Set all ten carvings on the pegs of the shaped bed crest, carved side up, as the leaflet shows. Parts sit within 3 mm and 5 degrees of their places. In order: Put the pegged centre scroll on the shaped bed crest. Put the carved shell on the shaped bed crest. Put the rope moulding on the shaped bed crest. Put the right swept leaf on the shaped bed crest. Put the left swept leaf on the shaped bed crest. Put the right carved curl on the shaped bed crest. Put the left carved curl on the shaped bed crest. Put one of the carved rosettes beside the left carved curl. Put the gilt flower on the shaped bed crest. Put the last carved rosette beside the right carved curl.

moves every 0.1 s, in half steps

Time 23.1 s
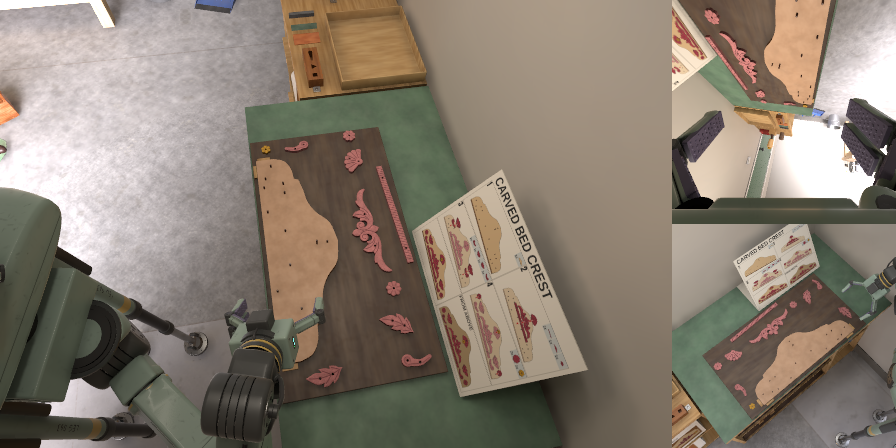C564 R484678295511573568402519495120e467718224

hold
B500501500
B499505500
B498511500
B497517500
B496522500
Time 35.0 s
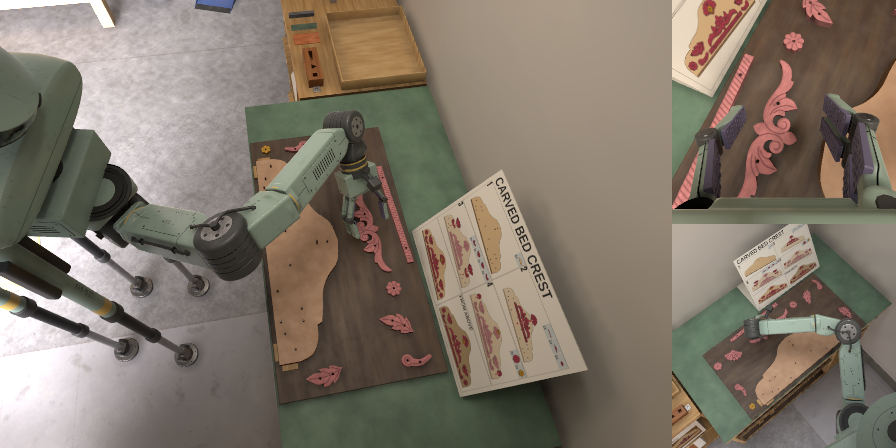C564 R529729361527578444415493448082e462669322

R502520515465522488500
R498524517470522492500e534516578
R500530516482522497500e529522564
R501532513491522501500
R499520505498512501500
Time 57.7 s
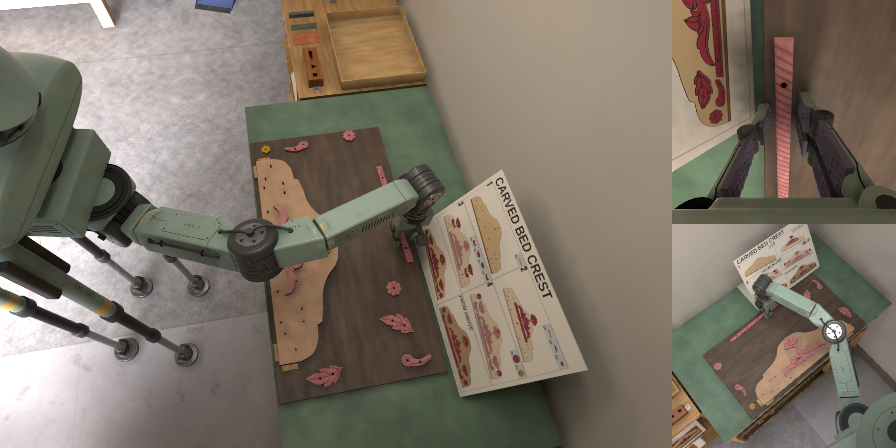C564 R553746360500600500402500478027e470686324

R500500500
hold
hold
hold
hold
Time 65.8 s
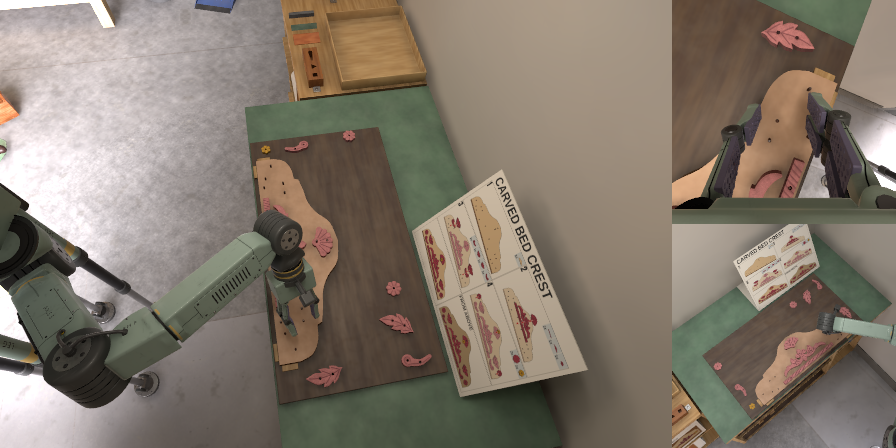C564 R493731303518588455416490447050e412672270

R617502506467468483500e556532548
R612502506469470483500e549538541
R615504507471470482500e545528545
R615500507473470481500
R613504508475472482500
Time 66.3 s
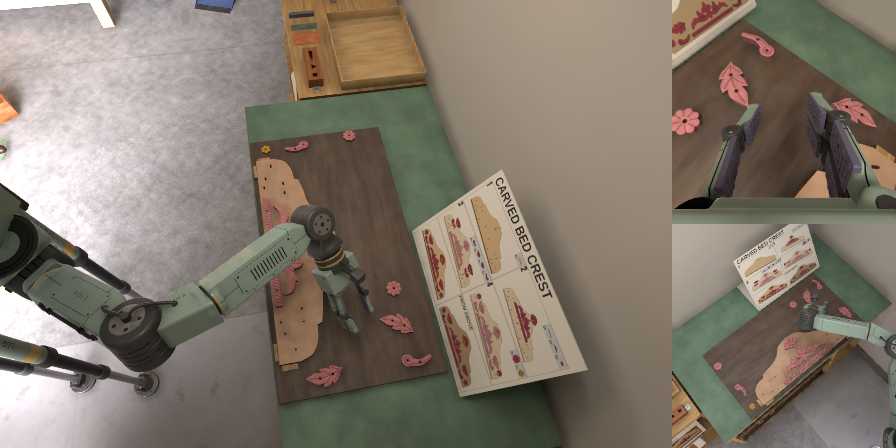C564 R524731305543569442431484430050e426679284

R611508507478474483500
R600512508484478484500
R576520507487484487500
R546526503492488491500
R522520501
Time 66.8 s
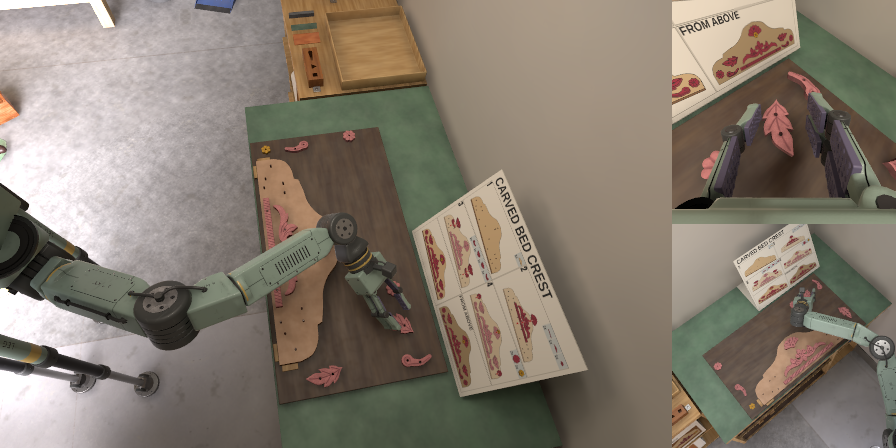C564 R544736306558557442440481422050e433687294

hold
R500500500499500498500
hold
R500504500
R501518497
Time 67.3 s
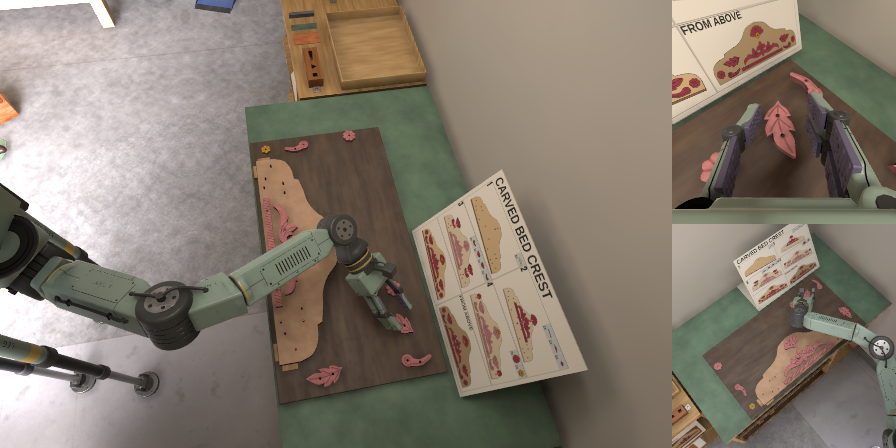C564 R544737306558557442440482422050e433688294

R501530497
R501534497499498498500
R500528500
R499522498
R500516500
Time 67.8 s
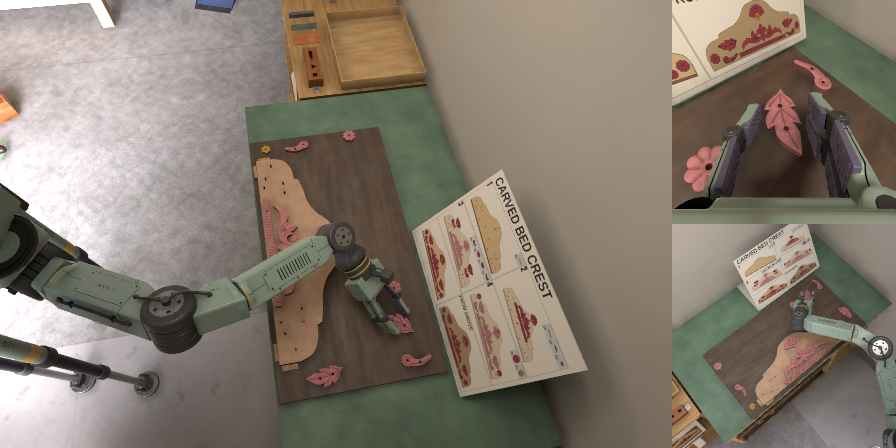C564 R544744306559556442440482422050e434692293

hold
hold
hold
hold
R500500500498500501460
R500500500498500501460
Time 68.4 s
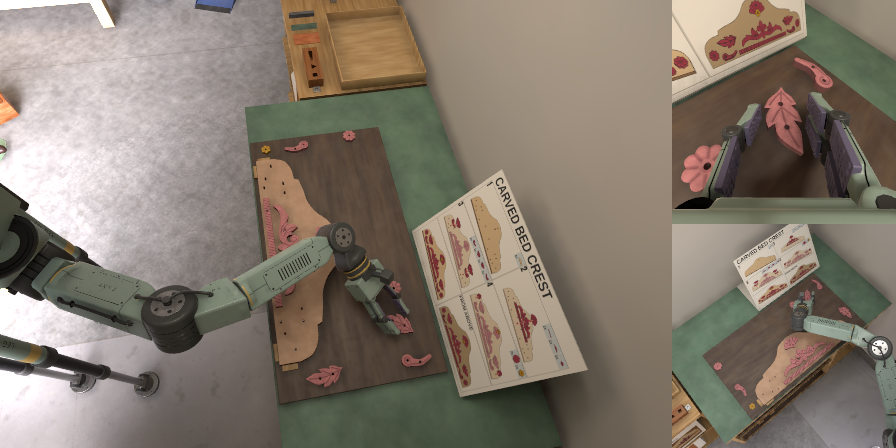C564 R544745306559556441441481422048e434692293

R500500500500500500460
R499500498500500500460
R500500500500500500490
R500500500500500500490
R500496500500500500490
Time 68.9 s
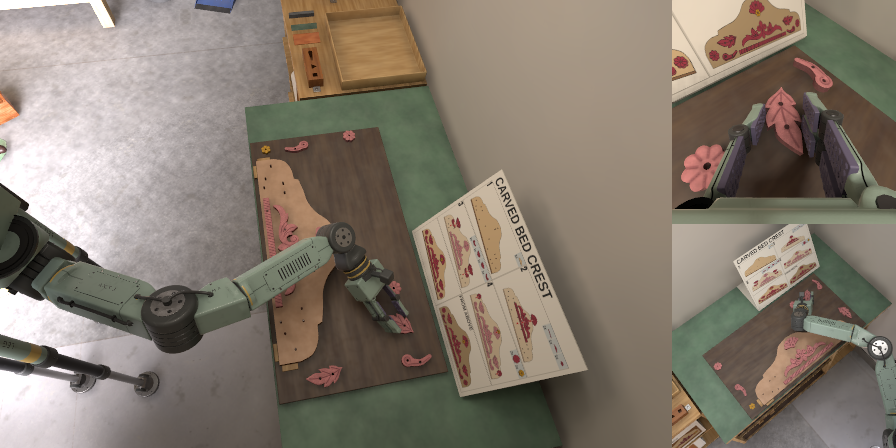C564 R544745306559556442441481422040e434692293

R497472499500498500500
R493448500500494500500
R478444499502476499500
R465458500500458500500
R450474497501442502500e419468385
